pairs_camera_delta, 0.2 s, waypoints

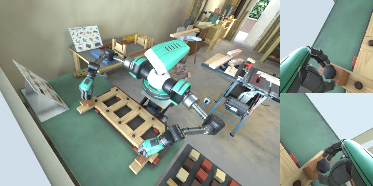R -372 24 978, -17 73 66, -34 58 -74, 41, tips 13 18 124, 24 75 125, 6 74 125, -10 41 59, -22 40 54. L 36 322 738, -16 75 64, 97 2 22, 42, tips 15 -19 125, 24 -75 126, 6 -75 126, -10 -41 62, -22 -40 56. Base. Camera 849, 16 -74 -65

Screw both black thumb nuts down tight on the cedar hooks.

R: position x=-1 y=+0 z=+0 rotation rx=+3.7 ry=-19.1 rz=-17.3 grip=+1 thumb thumb_x=+1 thumb_y=+0 thumb_z=+0 index index_x=+0 index_y=+0 index_z=+0 middle middle_x=+0 middle_y=-1 middle_z=+0 ring ring_x=+0 ring_y=+0 ring_z=+4 little little_x=+1 little_y=-1 little_z=+3 | L: position x=+0 y=-1 z=+0 rotation rx=+4.3 ry=-19.7 rz=-17.2 grip=-1 thumb thumb_x=+0 thumb_y=+0 thumb_z=+0 index index_x=+0 index_y=+0 index_z=+0 middle middle_x=+0 middle_y=+0 middle_z=+0 ring ring_x=+0 ring_y=+2 ring_z=+3 little little_x=+1 little_y=+1 little_z=+4 | base forward=+0 left=+0 turn_left=+0.0
